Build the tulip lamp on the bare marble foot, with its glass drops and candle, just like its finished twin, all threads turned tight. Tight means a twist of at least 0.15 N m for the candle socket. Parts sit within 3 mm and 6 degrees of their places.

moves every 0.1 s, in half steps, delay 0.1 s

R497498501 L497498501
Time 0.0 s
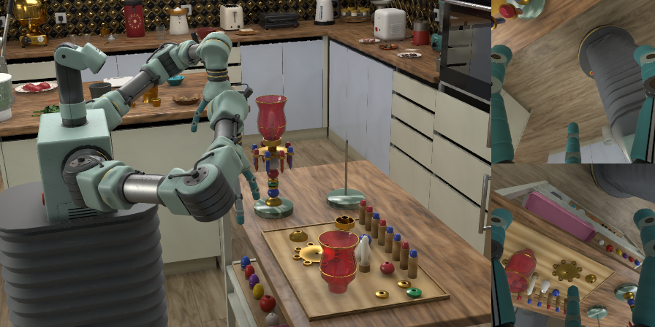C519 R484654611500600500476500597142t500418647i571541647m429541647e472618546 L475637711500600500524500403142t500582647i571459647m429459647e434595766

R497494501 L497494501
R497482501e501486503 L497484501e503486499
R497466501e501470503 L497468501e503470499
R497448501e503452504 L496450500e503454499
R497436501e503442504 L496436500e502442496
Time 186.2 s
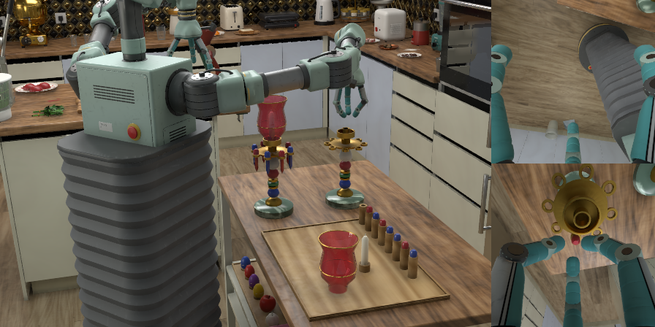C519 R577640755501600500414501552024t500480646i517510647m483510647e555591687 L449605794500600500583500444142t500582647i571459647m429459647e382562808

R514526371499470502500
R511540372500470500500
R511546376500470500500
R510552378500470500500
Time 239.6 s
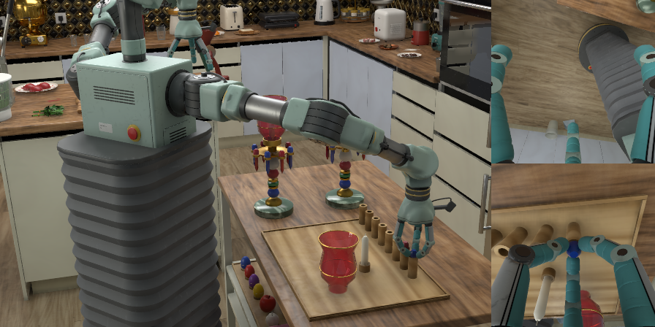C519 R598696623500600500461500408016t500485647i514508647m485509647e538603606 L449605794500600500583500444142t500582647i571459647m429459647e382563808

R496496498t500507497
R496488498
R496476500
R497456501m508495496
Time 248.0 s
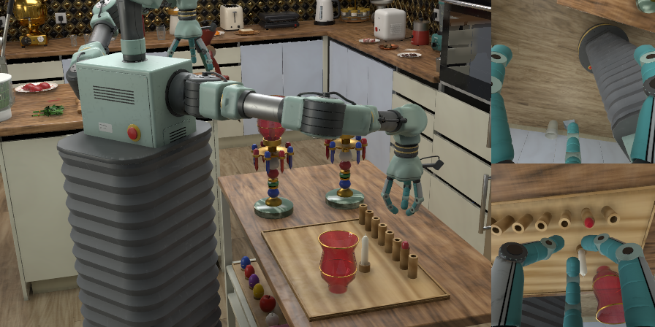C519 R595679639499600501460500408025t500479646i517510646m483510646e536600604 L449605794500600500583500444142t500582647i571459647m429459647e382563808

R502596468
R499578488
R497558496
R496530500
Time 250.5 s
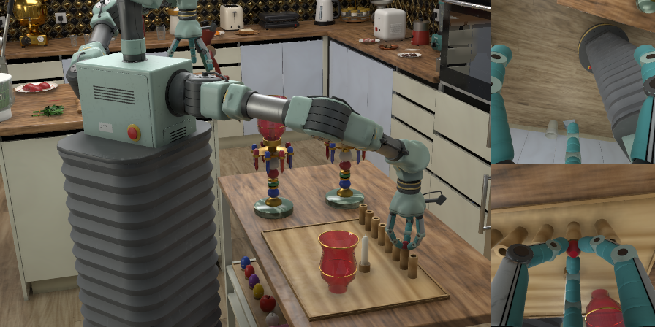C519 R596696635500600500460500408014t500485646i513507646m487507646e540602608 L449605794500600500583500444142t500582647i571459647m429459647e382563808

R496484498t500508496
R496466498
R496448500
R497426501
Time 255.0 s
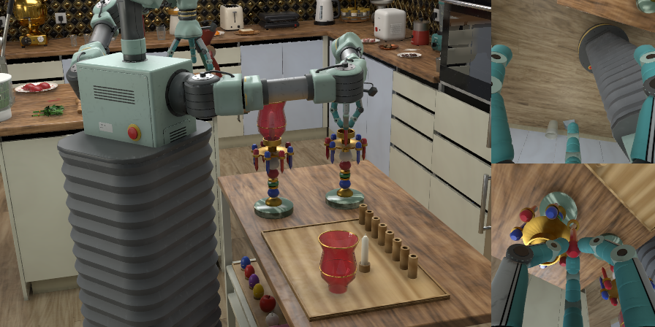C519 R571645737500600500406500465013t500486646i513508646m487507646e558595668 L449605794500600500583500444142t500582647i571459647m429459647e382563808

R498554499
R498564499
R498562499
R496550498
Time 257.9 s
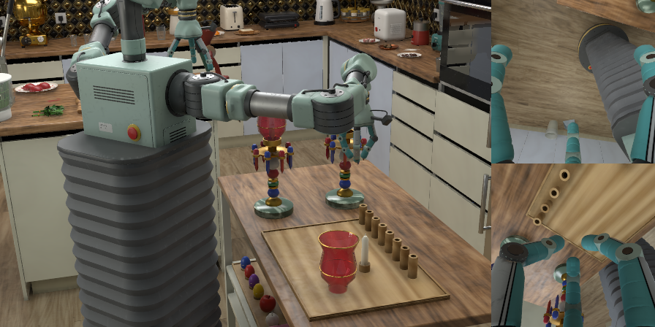C519 R570650676500600500405500468025t500480646i518510647m482510647e542599611 L449605794500600500583500444142t500582647i571459647m429459647e382563808

R494564375e427514422
R494570379
R493578386500502500500
R495586391
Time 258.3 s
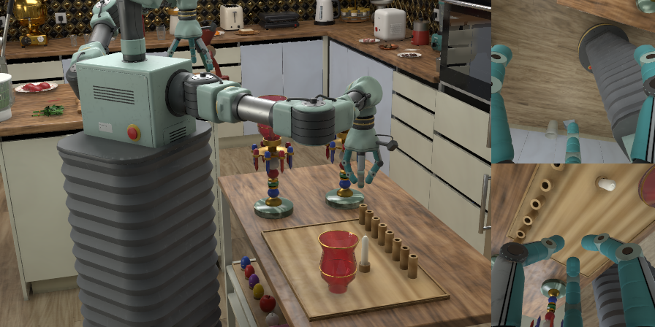C519 R569661655500600500405500470025t500480646i518510647m482510647e529601596 L449605794500600500583500444142t500582647i571459647m429459647e382563808

R496594403e453518464 Le504500500
R495600418500502500500e467528477
R496600445
R497596470
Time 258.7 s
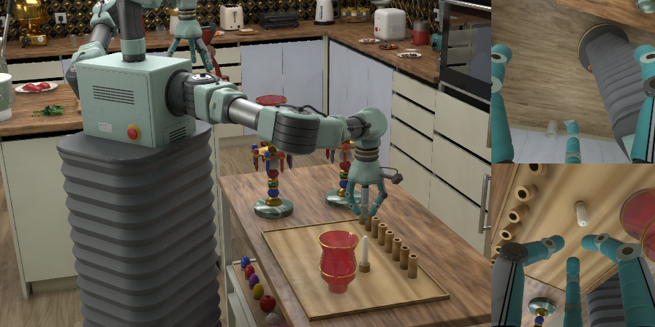C519 R569677637499600500404500470025t500480646i518510647m482510647e520603589 L449605794500600500583500444142t500582647i571459647m429459647e382563808

R496592489
R497586496
R497572501e517524515
R498554499
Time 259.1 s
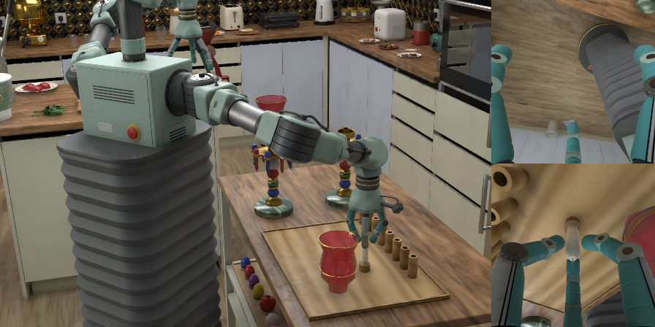C519 R569694634499600500404499471025t500480646i518510647m482510647e521607590 L449605794500600500583500444142t500582647i571459647m429459647e382563808

R498532499
hold
hold
hold
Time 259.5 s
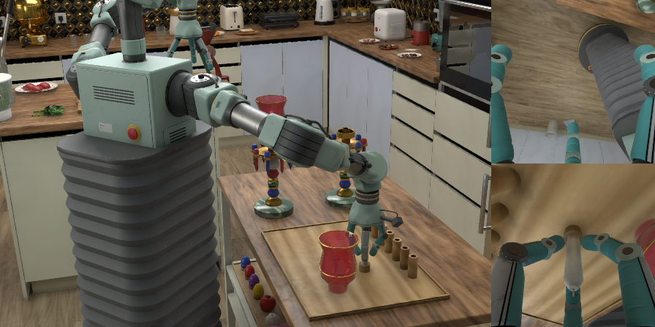C519 R569702634500600500404500471025t500480646i518510647m482510647e522610591 L449605794500600500583500444142t500582647i571459647m429459647e382563808

R496496500
hold
Rt500505500i495498500m505497500
R498498499
Rt500505500i495497500m505497500
Rt500505500i495497500m505497500
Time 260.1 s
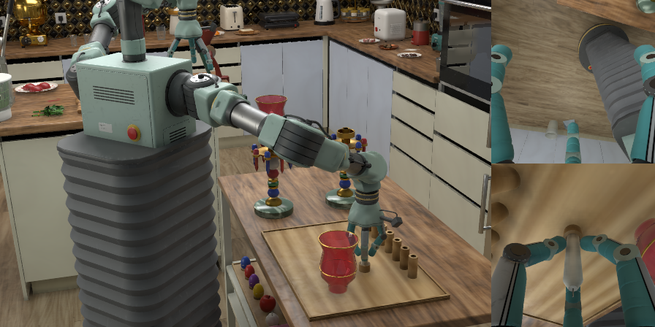C519 R569702634500600500404500471018t500483646i515509647m485508647e522610591 L449605794500600500583500444142t500582647i571459647m429459647e382563808

Rt500501500i498499499m502499499
Rt500504498i494496496m507496496
Rt500507495i489494493m512493492
Rt500510495i487493493m513492492
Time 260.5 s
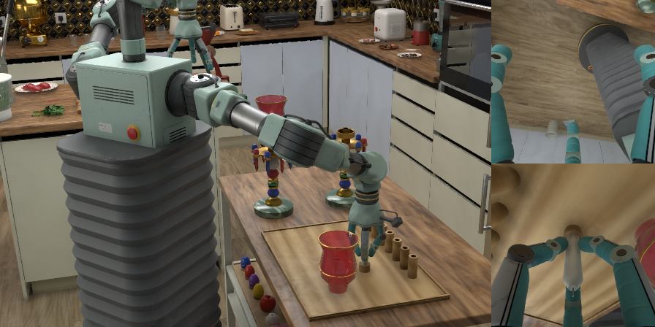C519 R569702634500600500404500471015t500485647i513508647m487508647e522610591 L449605794500600500583500444142t500582647i571459647m429459647e382563808

R497496501m512493493
R497496501t500509496
R499496502
R499496502i488493494
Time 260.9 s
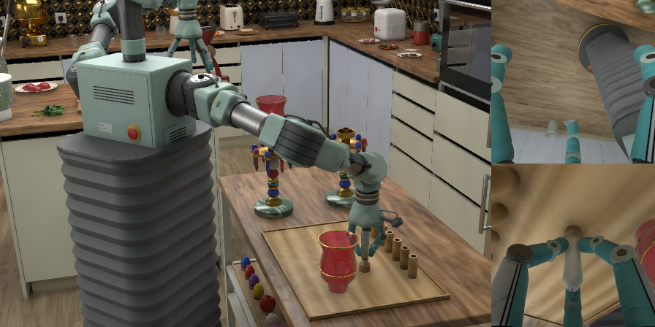C519 R569702634500600500404500471013t500485646i512507646m488507646e522610592 L449605794500600500583500444142t500582647i571459647m429459647e382563808

hold
hold
R498486499
R498476499
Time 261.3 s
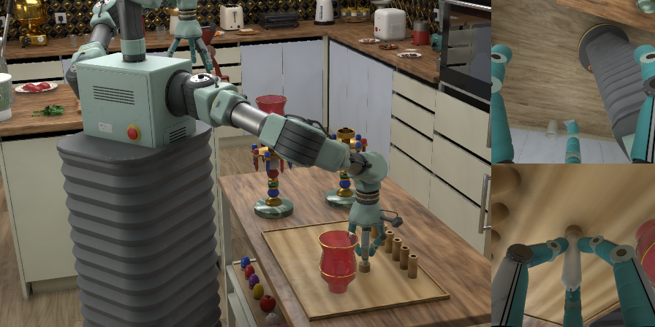C519 R569702634499600500404500471013t500485646i513507646m488507646e523610592 L449605794500600500583500444142t500582647i571459647m429459647e382563808

R497456501
R497438505
R499418526e499482497
R499406548e514482509
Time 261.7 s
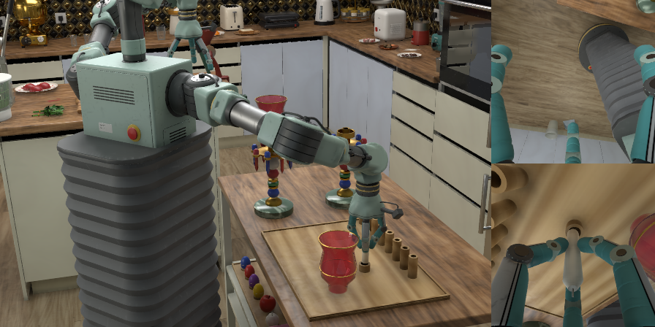C519 R569693635500600500404500471013t500485646i513507646m488507646e521607590 L449605794500600500583500444142t500582647i571459647m429459647e382563808

R499402575e528484520
R501406594
R500410609
R502416614
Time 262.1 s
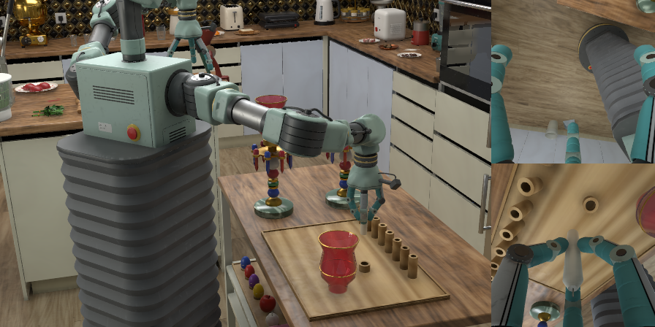C519 R570679647500600500404500471013t500485646i513507646m488507646e524605593 L449605794500600500583500444142t500582647i571459647m429459647e382563808

R501420618
R501424618
R501428621
R501430623
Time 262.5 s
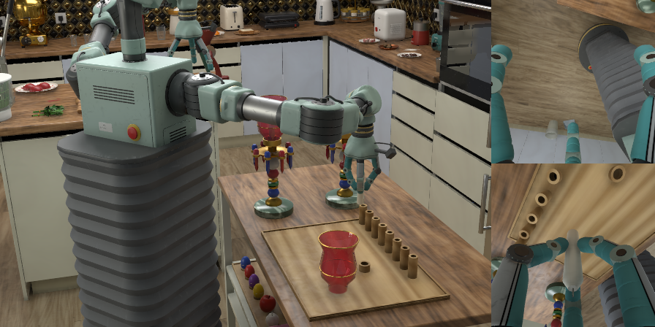C519 R571666667500600500404500471013t500485646i513507646m488507646e536602603 L449605794500600500583500444142t500582647i571459647m429459647e382563808

R502432625
R502434625
R502436625
R501436627e551472620
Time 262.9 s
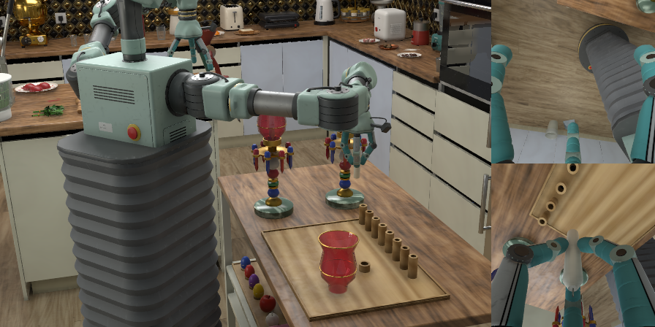C519 R572655688500600500404500471013t500485646i513507646m488507646e547599619 L449605794500600500583500444142t500582647i571459647m429459647e382563808

R501438627e544464624
R501440627e537460629
R501442627e529460632
R502444630e522466637
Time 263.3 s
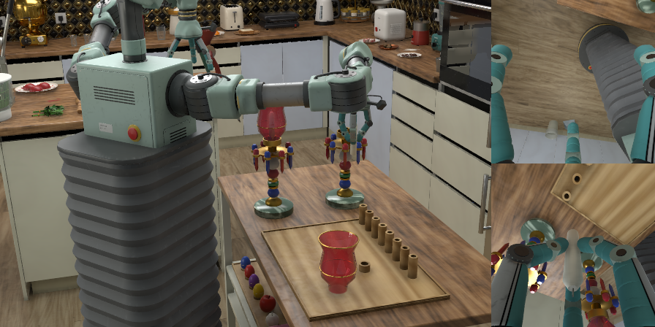C519 R572645710499600500404499471013t500485646i512507646m488507646e555594639 L449605794500600500583500444142t500582647i571459647m429459647e382563808

R501446631
R501452631
R501458631
R499464626
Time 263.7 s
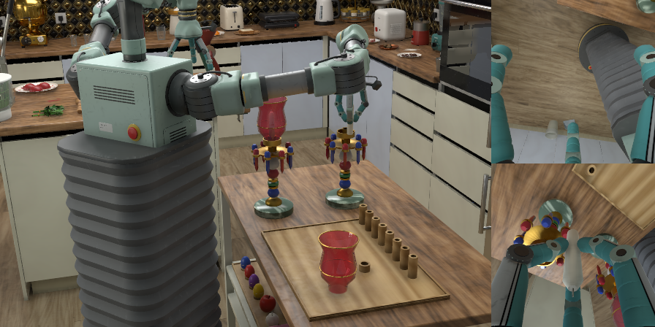C519 R573637732499600500404499471013t500485646i512507646m488507646e558588661 L449605794500600500583500444142t500582647i571459647m429459647e382562808

R499478606501500498500
R498496577
R499516544
R498526517
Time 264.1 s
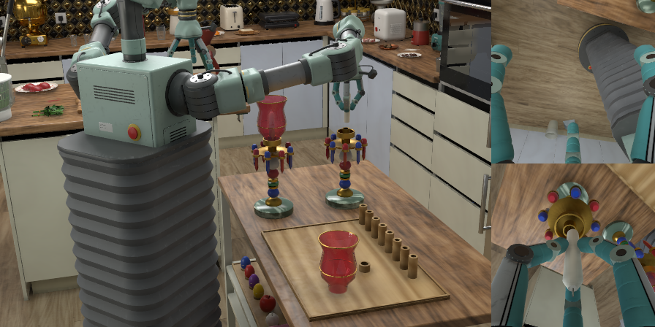C519 R574635751500600500404499471013t500485646i512507646m488507646e555585682 L449605795500600500583500444142t500582647i571459647m429459647e382562808

R498520504
R499510497
hold
R496498498
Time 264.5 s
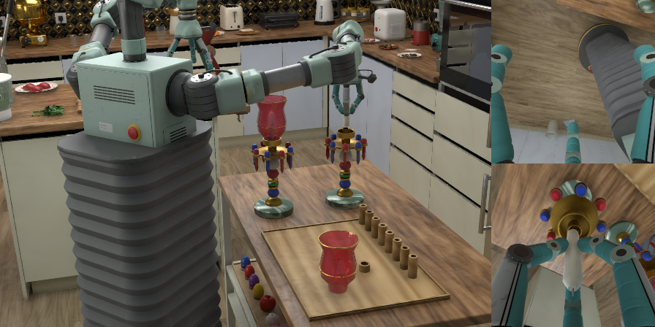C519 R574638751500600500404500471013t500485646i512507646m488507646e556586683 L449605794500600500583500444142t500582647i571459647m429459647e382562808

hold
hold
hold
R495496496
R495498496i488493493m511494494
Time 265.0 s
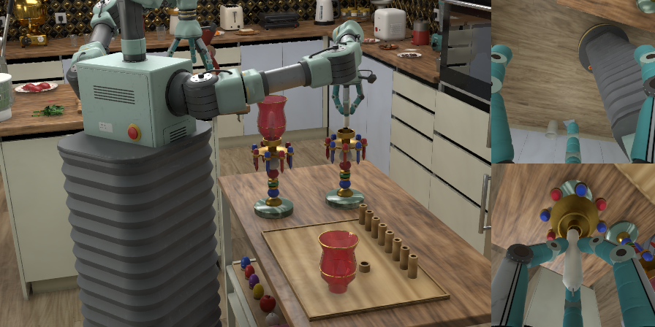C519 R574638751500600500404500471013t500485646i512507646m488507646e556587683 L449605794500600500583500444142t500582647i571459647m429459647e382562808

hold
hold
hold
R494502499498500499500
R492506498
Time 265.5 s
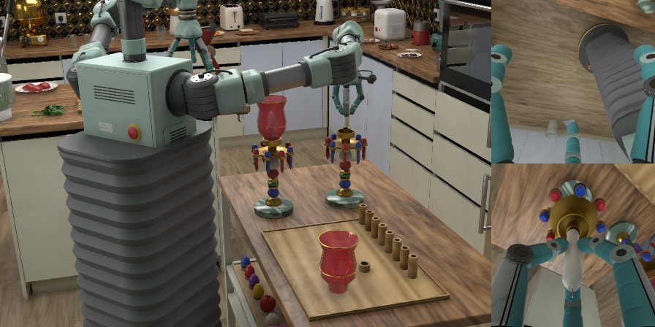C519 R574638751500600500404500471013t500485646i512507646m488507646e556587682 L449605794500600500583500444142t500582647i571459647m429459647e382562808

R490512497499500497500
R492514498499500497500
R495518497
R496522498
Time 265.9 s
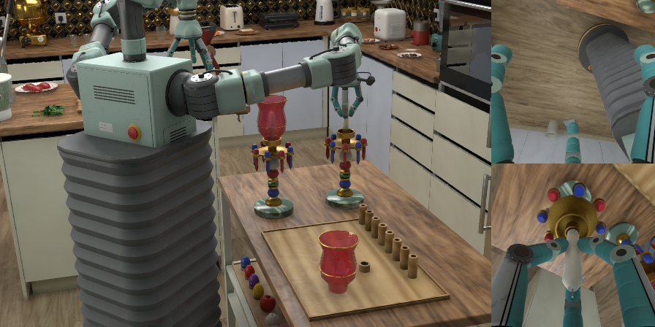C519 R573640751501600499404501471013t500485646i512507646m488507646e556588682 L449605794500600500583500444142t500582647i571459647m429459647e382562808

R496524498
R496522498
R496514498
hold
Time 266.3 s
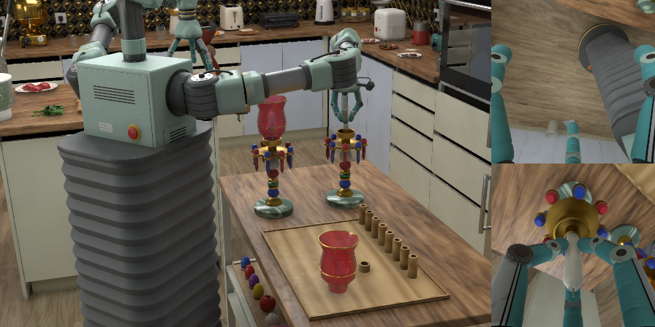C519 R573644751501600499404501471013t500485646i512507646m488507646e556590682 L449605794500600500583500444142t500582647i571459647m429459647e382562808

hold
hold
Rt500505498i494497497m506497498
R496494498t500501500i499500500m501500500
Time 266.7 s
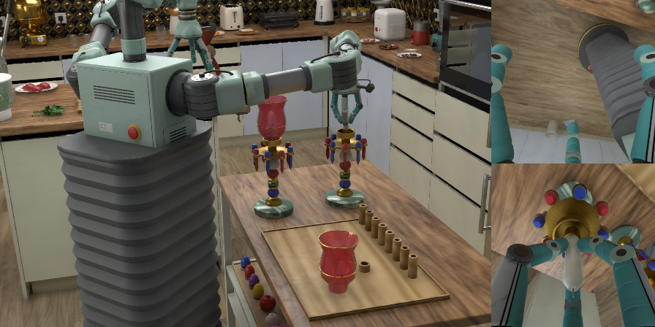C519 R573645751501600499404501471013t500485646i512507646m488507646e556591682 L449605794500600500583500444142t500582647i571459647m429459647e382562808

R496490498t500498500i501501500m499501500
R496484498t500497500i502501500m498501500
R497462501t500496499i503501499m497502499
R497440501t500493500i507504500m493504500
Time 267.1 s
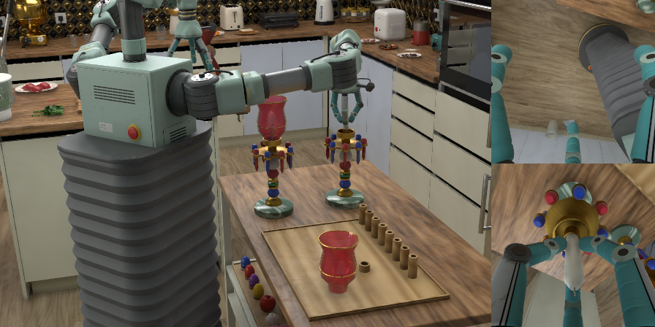C519 R573644751501600499404501471018t500482646i514508647m486508647e556590682 L449605794500600500583500444142t500582647i571459647m429459647e382562808

R496416498t500485500i514508500m486508500
R494406490t500478500i520511500m481511500
R493414474t500474500i523513500m477513500
R487434454t500474500i524514500m476514500
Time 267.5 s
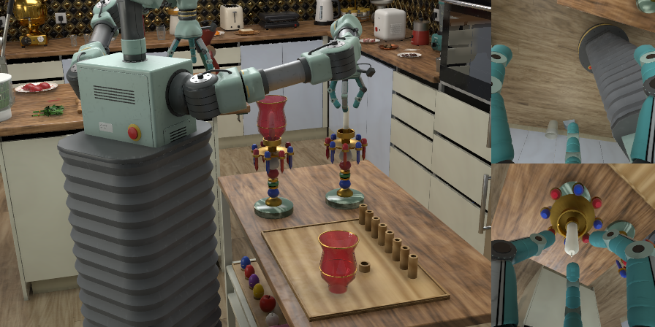C519 R573631750501600499404501471054t500463646i530517647m470517647e555583683 L449605794500600500583500444142t500582647i571459647m429459647e382562808

R485462421t500477500i522513500m478513500
R480484395
R478506376
R475520368
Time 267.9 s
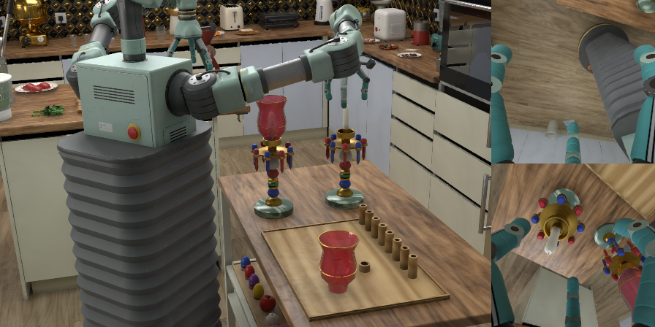C519 R571625738502600499404501471109t500437647i554531647m446531647e556579672 L449605794500600500583500444142t500582647i571459647m429459647e382562808

R473528367
R474534370499500502500
R473536372
R473538373
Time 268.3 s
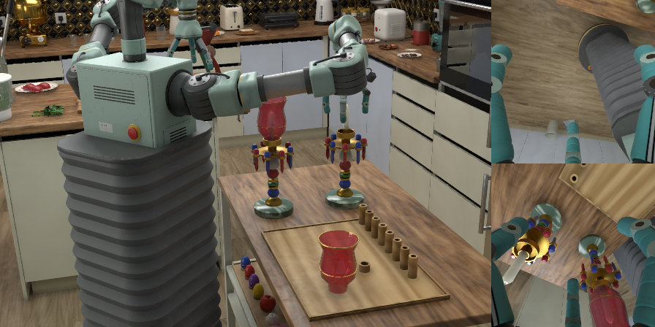C519 R567630715501600500404501471112t500436647i555532647m445532647e556585650 L449605794500600500583500444142t500582647i571459647m429459647e382563808

R473540372
R473542372
R475542372
R475542372
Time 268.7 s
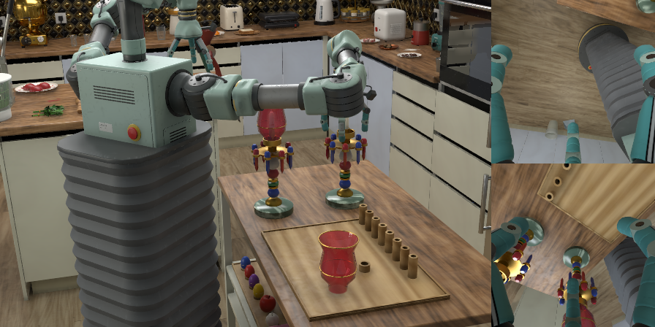C519 R563638694501600499404501471112t500436647i555532647m445532647e551593629 L449605794500600500583500444142t500582647i571459647m429459647e382563808

R475542372
R475542372500500500500
R473542373
R474542374e412548406
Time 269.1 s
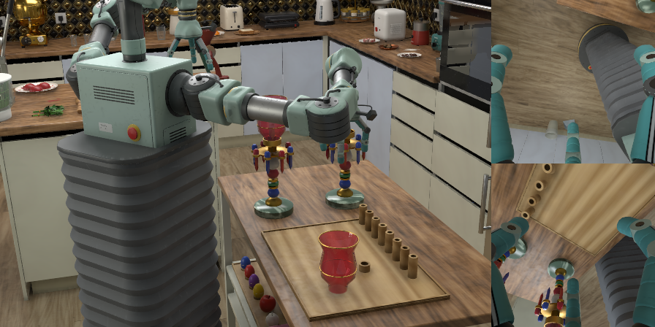C519 R559645672501600500404501471112t500436647i555532647m445532647e540602609 L449605794500600500583500444142t500582647i571459647m429459647e382563808

R474542374
R474542374
R475544372499500502500
R475544372e388522428
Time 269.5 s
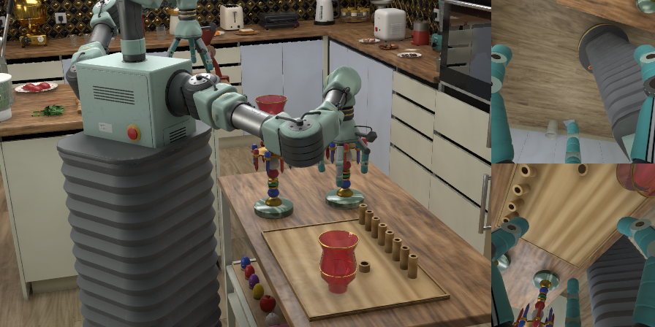C519 R555653651501600500404501471112t500436647i555532647m445532647e524610593 L449605794500600500583500444142t500582647i571459647m429459647e382563808

R475544372e389522440
R474544374
R474546374
R476548380
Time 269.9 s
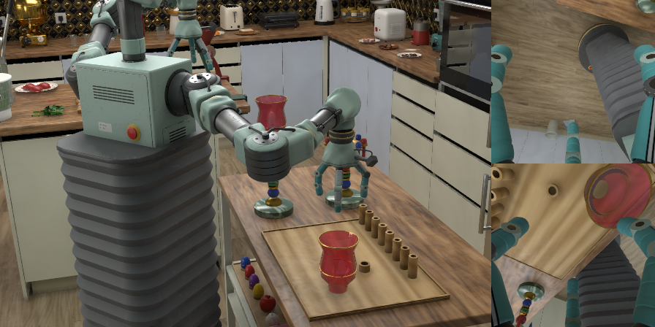C519 R551661629500600500404500471112t500436647i555532647m445532647e504613581 L449605794500600500583500444142t500582647i571459647m429459647e382563808

R478548398e420516477
R484546423
R491542455
R495538478
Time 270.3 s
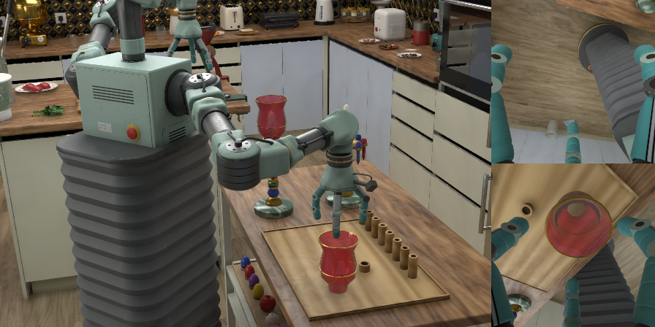C519 R548670612500600500404500471112t500436647i555532647m445532647e489616576 L449605794500600500583500444142t500582647i571459647m429459647e382563808

R496524494
Re500500500
hold
hold
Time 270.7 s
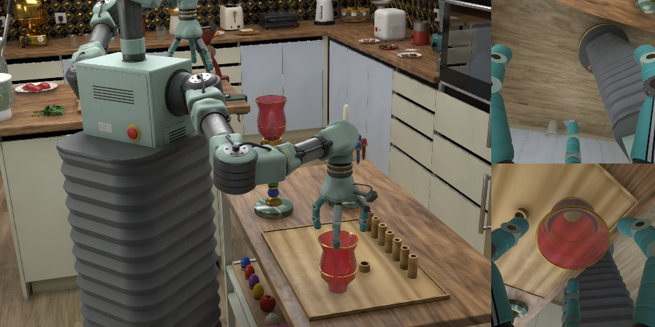C519 R548674611500600500404500471112t500436647i555532647m445532647e487618576 L449605794500600500583500444142t500582647i571459647m429459647e382563808

hold
R498498499
R498498499
R500498500
R500498500
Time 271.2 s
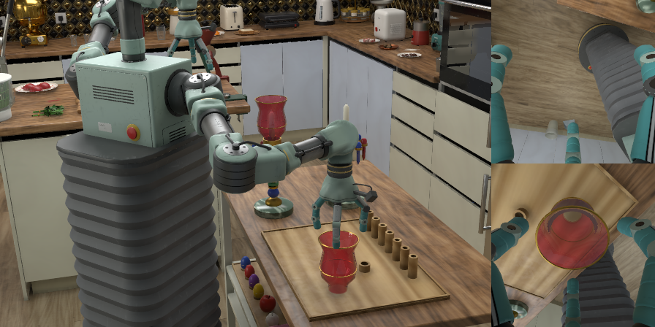C519 R548674611500600500404500471112t500436647i555532647m445532647e487617576 L449605794500600500583500444142t500582647i571459647m429459647e382563808

R500498500
hold
hold
R497512501
R497528501e502506501
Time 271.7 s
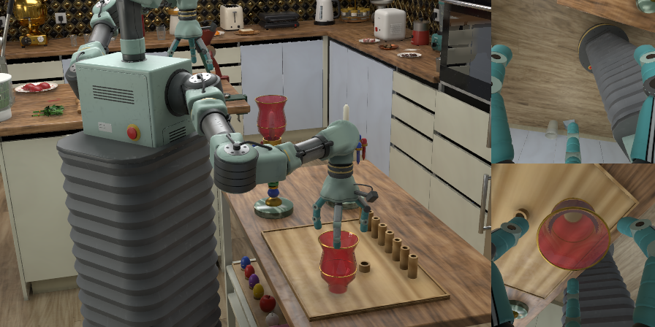C519 R549674611500600500404500471112t500436647i555532647m445532647e487617576 L449605794500600500583500444142t500582647i571459647m429459647e382563808

R497544501e502504501
R496550500e503498499
R496544500e504496500
R496534498e504496500
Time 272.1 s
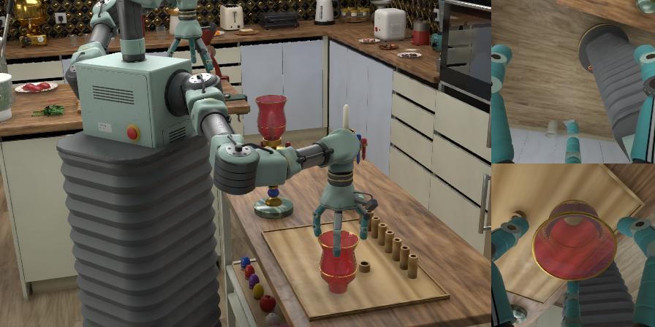C519 R549681611500600500404500471112t500436647i555532647m445532647e488618576 L449605794500600500583500444142t500582647i571459647m429459647e382563808

R496518498
hold
hold
hold
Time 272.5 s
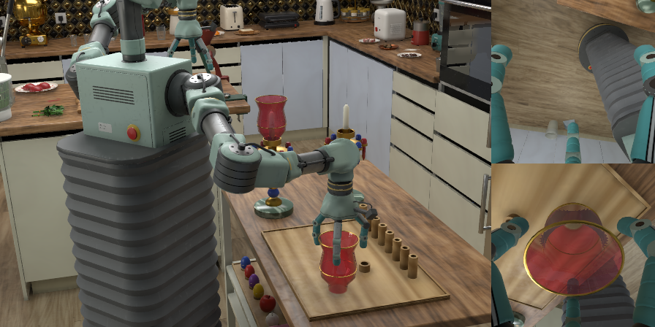C519 R548685611500600500404500471112t500436647i555532647m445532647e488617576 L449605794500600500583500444142t500582647i571459647m429459647e382563808

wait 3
R497496501
hold
hold
Rt500507500i496498500m503498500
hold
Ri496498500m503498500
Ri496498500m504498500
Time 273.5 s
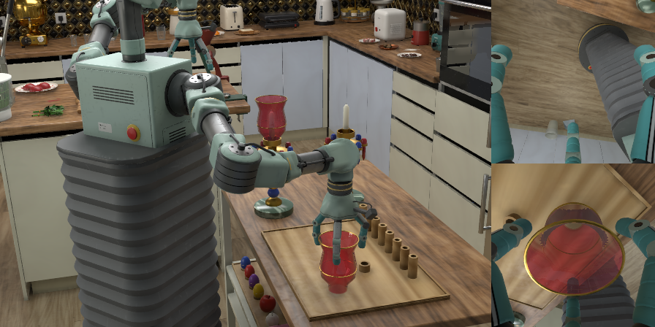C519 R548685611500600500404500471103t500442647i552530647m448530647e488617576 L449605794500600500583500444142t500582647i571459647m429459647e382563808

Ri496498500
Rt500501500i496498500m504498500
Rt500502500i496497500m504498500
Rt500503500i496497500m504498500
Rt500503500i496497500m504498500
